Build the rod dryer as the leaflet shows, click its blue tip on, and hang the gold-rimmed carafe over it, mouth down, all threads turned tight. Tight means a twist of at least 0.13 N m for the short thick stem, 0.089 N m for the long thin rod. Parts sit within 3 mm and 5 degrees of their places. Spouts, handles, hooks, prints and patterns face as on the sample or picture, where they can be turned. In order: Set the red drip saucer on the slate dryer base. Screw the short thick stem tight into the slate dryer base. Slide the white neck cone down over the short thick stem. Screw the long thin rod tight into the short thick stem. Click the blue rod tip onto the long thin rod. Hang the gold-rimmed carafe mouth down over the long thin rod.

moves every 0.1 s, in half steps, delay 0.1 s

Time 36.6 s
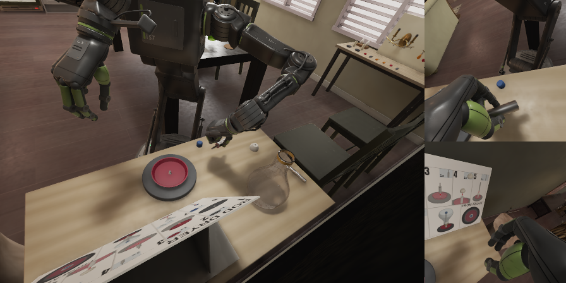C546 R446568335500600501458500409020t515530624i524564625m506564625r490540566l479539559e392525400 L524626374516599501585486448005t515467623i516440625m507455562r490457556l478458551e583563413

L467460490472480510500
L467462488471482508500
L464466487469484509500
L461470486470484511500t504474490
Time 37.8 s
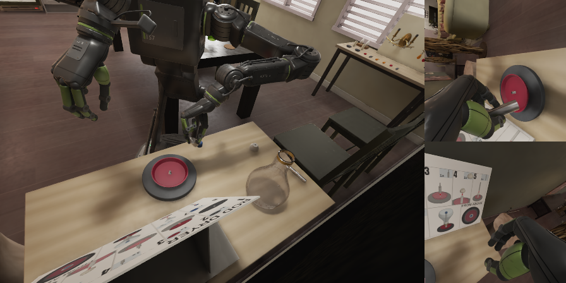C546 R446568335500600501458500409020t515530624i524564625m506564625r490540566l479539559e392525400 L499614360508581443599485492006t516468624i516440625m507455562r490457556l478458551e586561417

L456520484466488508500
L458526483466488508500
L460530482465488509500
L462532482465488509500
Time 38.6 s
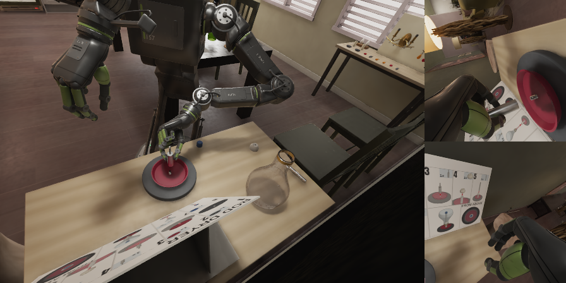C546 R446568335500600501458500409020t515530624i524564625m506564625r490540566l479539559e392525400 L482626350512546412599499513006t516468624i516440625m507455562r490457556l478458551e572591414

L493522499
hold
hold
L498496501
L498498501
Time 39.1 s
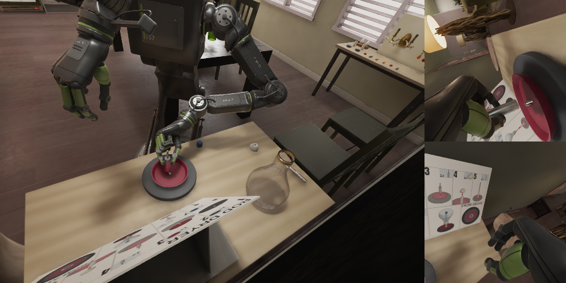C546 R446568335500600501458500409020t515530624i524564625m506564625r490540566l479539559e392525400 L481629350512543410599500514006t517468624i516440625m507455562r490457556l478458551e571594416

L504504505498498496500
L510512509496498495500
L509508507
hold
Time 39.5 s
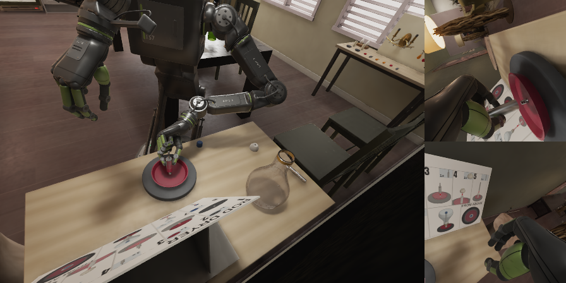C546 R446568335500600501458500409020t515530624i524564625m506564625r490540566l479539559e392525400 L483631351514541410599498514006t517468624i516440625m507455562r490457556l478458551e571595417

hold
hold
L497500503e499494494
L497502503e499496494
L499504503e497500499
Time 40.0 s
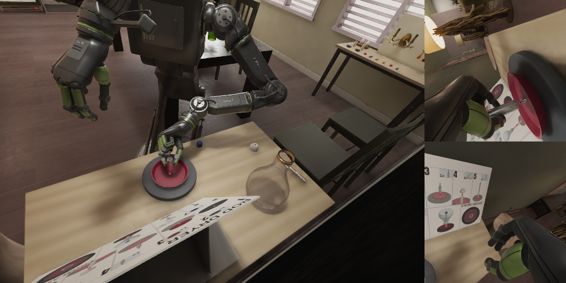C546 R446568335500600501458500409020t515530624i524564625m506564625r490540566l479539559e392525400 L483632351514541410599498514006t517468624i516440625m507455562r490457556l478458551e571594416

L499506503e498504501
L498506501e498504501
L497506503e498504501
L499506503e498502501
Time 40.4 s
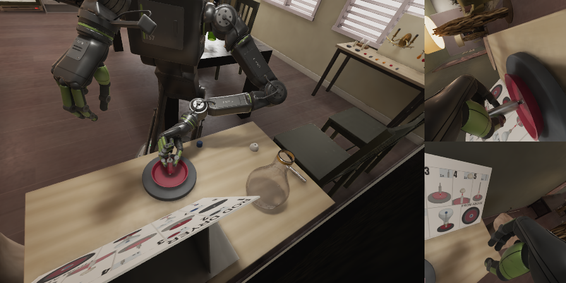C546 R446568335500600501458500409020t515530624i524564625m506564625r490540566l479539559e392525400 L483634351514541410599498514006t517468624i516440625m507455562r490457556l478458551e571595417

L499506503e498504501
L498506501e498504501
L498504501e496504502
L499496503e499498498
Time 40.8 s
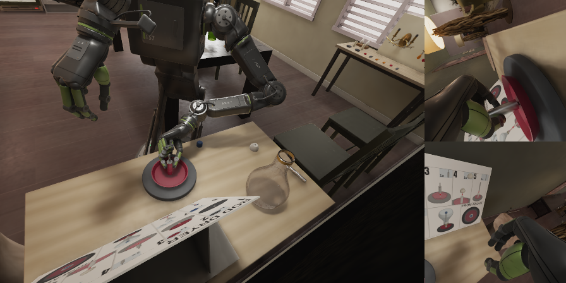C546 R446568335500600501458500409020t515530624i524564625m506564625r490540566l479539559e392525400 L483635351514540410599498514005t516467624i516440625m507455562r490457556l478458551e571596417

Le501498497
hold
hold
hold
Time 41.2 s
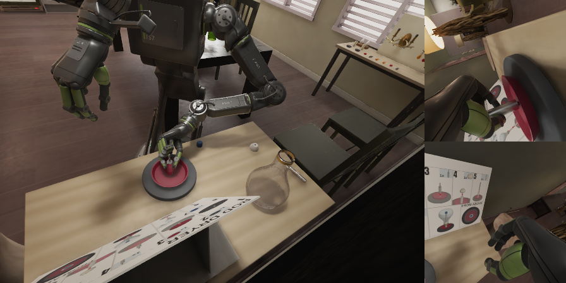C546 R446568335500600501458500409020t515530624i524564625m506564625r490540566l479539559e392525400 L483635351514541410599498514005t517467624i516440625m507455562r490457556l478458551e571596417

hold
Lt501478492i503521492
Lt500488497i501509498m499503509
Lt499509503i500484503m498499533r500501502l500500501
Lt499530502i505463501m497471557r500502506l501501503
Lt498537500i504462499m500438551r500502508l501502506
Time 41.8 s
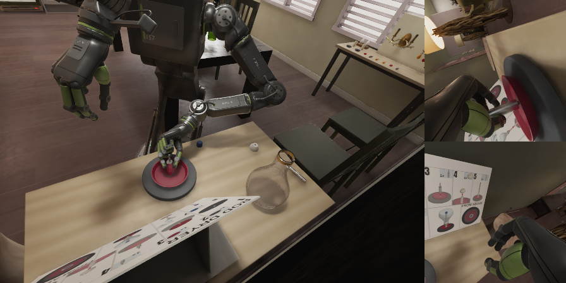C546 R446568335500600500458500409020t515530624i524564625m506564625r490540566l479539559e392525400 L483635351514541410599498514024t516477626i517423628m505454598r490458558l478459552e571596417

Lt500531498i505478498m501442528r500501504l501502507
Lt500517497i504487497m502461507r500500502
Lt500510498m501487499r500500502l500501502
Ll500500501
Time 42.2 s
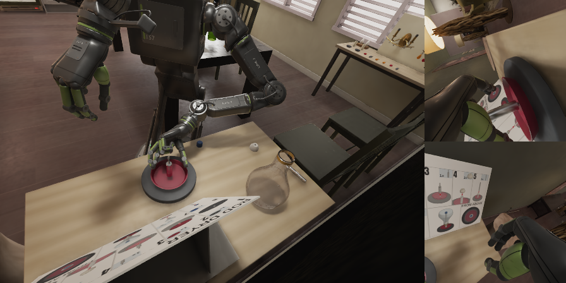C546 R446568335500600501458500409020t515530624i524564625m506564625r490540566l479539559e392525400 L483635351514541410599498514096t515509624i523396625m506396625r490459563l479461559e571596417

Li501498499r500500502l500500501
hold
L499488503502502499500t500490501i500511501m500511500
L499464503506502498500t500484501i500510500m500512500
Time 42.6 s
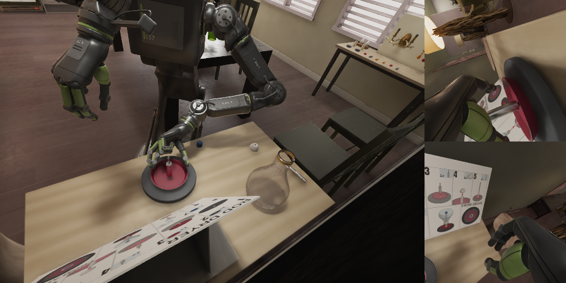C546 R446568335500600501458500409020t515530624i524564625m506564625r490540566l479539559e392525400 L483634351514541410599498514096t515509624i523399626m506396625r490459565l478461560e571595417

L500454500511504495500t500485501m500512500
L500470500522508491500t500488500i501508499m500512500
L499486498530512489500t500487500i500511500m500512500
L499492498535514489500t500487500i500512500m500512500
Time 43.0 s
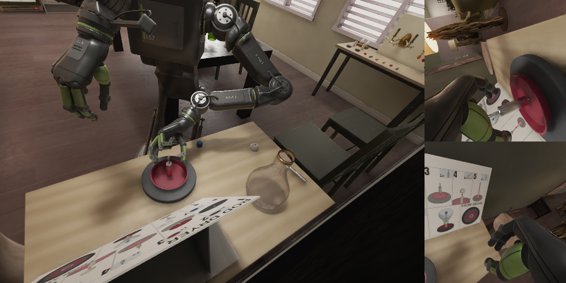C546 R446568335500600501458500409020t515530624i524564625m506564625r490540566l479539559e392525400 L483628351511553416599491508062t515491625i524414625m506413625r490459565l478461560e573586410

L500494500536512489500t500489500i500512500m500512500
L500492500536512489500t500501500i500503500m500505500
L499492498535512489500t500495499i500503499m500503499l500500499
L499494498535512489500t500499500i500504500m500504500l501500500
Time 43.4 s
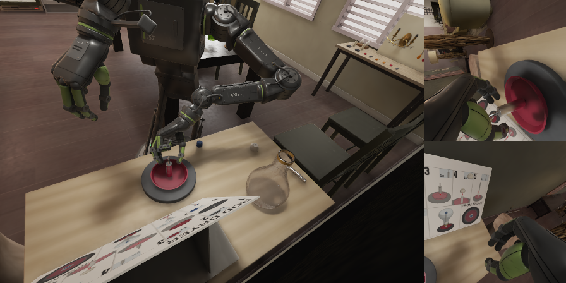C546 R446568335500600501458500409020t515530624i524564625m506564625r490540566l479539559e392525400 L483628350509572432598482495046t515483624i524423625m506423625r490459565l478461559e572574403

L499494498536512489500t500497500m500505500
L499492498536512489500t500501500i500501500m500501500
L497492499535512489500t501488498i500505499m500505499r500500499l500500499
L497494499535512489500t500498500i500502500m500501500r500501501l499500500
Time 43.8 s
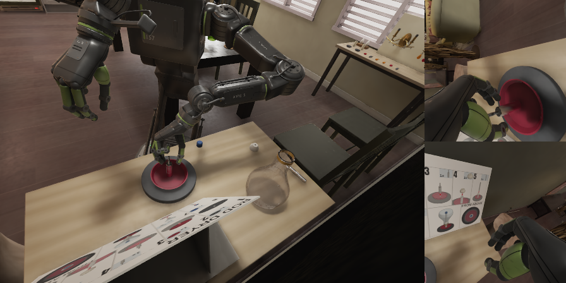C546 R446568335500600501458500409020t515530624i524564625m506564625r490540566l479539559e392525400 L483627350510585449596478482039t515481624i524426625m506426625r490459565l479461559e569568398

L497494497535514489500t500494499i500504500m500504499r500501500l500500499
L497494497535514489500t499504501i500499501m500499501r500500501l500500501
L497494497534512488500i500499500
L497496497534512488500
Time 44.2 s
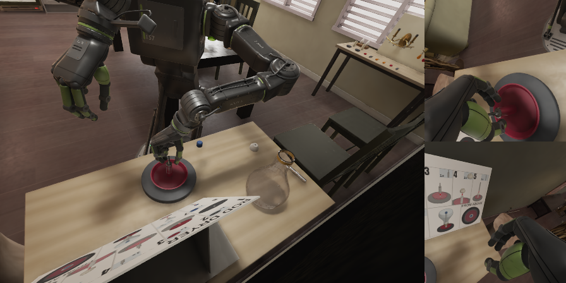C546 R446568335500600501458500409020t515530624i524564625m506564625r490540566l479539559e392525400 L483627349514596474591477465034t515477624i524429626m506429625r490460566l479461560e559565390

L497504497530510489500t500501500
L497526499521508493500
L498534501512504497500
L499518503506502498500
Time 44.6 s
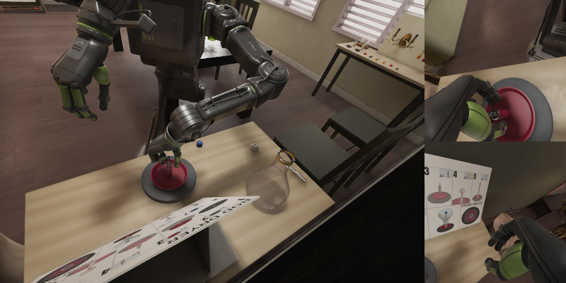C546 R446568335500600501458500409020t515530624i524564625m506564625r490540566l479539559e392525400 L483632349518598490587480456035t515478624i524428625m506428626r490460566l479461560e552567386

L500502504e494496496
hold
hold
hold
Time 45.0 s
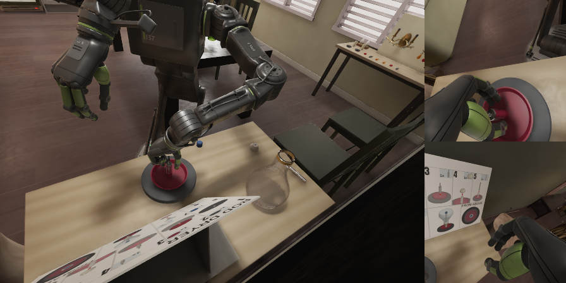C546 R446568335500600501458500409020t515530624i524564625m506564625r490540566l479539559e392525400 L483632350518598491587479455035t515478624i524428625m506428626r490460566l479461560e551567386

L498498501500488500500t500499500i500501500m500501499
L497498499500472500500
L498498501500442500500m500501500
L498498501500416500500
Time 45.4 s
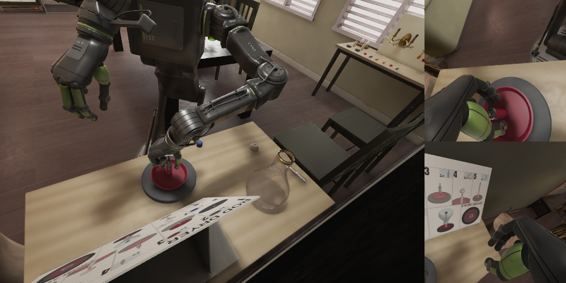C546 R446568335500600501458500409020t515530624i524564625m506564625r490540566l479539559e392525400 L483632349520598495595479477033t515477624i524429625m506429625r490460566l479461560e554567387

L500498500500404500500e533488516
L500496500500404500500
L498496501500404500500e518502512
L498498501500404500500
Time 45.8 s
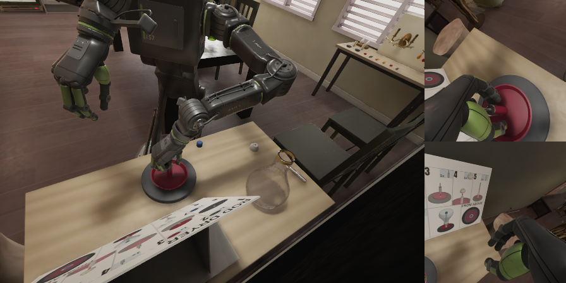C546 R446568335500600501458500409020t515530624i524564625m506564625r490540566l479539559e392525400 L483632349519598509587479544033t515477624i524429625m506429625r490460566l479461560e560565391

L500498500500402500500
L502498499500400500500
L500500500500400500500
L500498500500400500500
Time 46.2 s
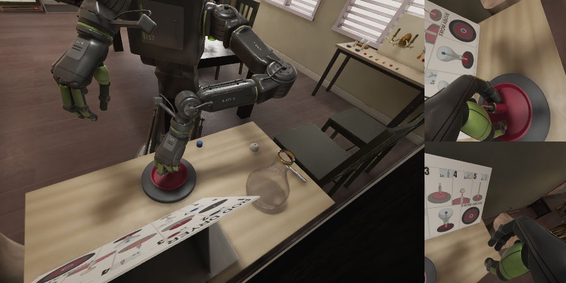C546 R446568335500600501458500409020t515530624i524564625m506564625r490540566l479539559e392525400 L483632349507598519535479591033t515477624i524429625m506429626r490460566l479461560e559568391

L501498502502400499500
L503498501502398499500
L502498504499398498500e449514478
L502498504499400498500e447506477
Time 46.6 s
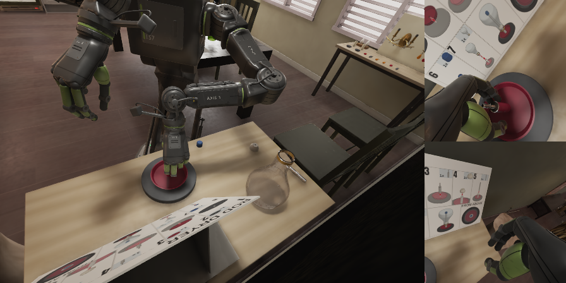C546 R446568335500600501458500409020t515530624i524564625m506564625r490540566l479539559e392525400 L483632349492598519463479590033t515477624i524429625m506429626r490460566l479461560e551572387

L502498504500400500500
L501496502500400500500e448514485
L500498504502400499500e448494481
L500498504502402499500t500497500i500503500m500504500e455478480
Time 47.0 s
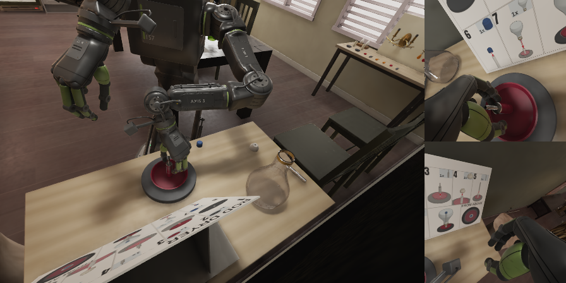C546 R446568335500600500458500409020t515530624i524564625m506564625r490540566l479539559e392525400 L483632349481598509411479541033t515477624i524429625m506429626r490460566l479461560e540574383

L502496504499424498500t500488500i500511500m500512500
L501496502499454498500i500511500m500512500e480496493
L499498503500480500500t500493500i500505500m500506500
Lt500499499m500501499
